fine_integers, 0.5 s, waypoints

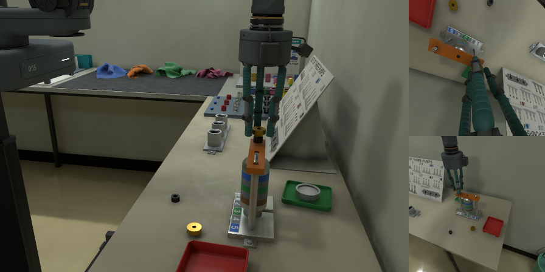R 650 3 187, -1 0 -100, -93 36 0, 36. Base. Camera 658 -694 429, -17 92 -36, 98 18 1
64984,331,18660,17727,-25879,-40,3578,0,0,0

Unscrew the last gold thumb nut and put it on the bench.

64980,309,18584,294,-31384,-45,3581,-1,-55,-3
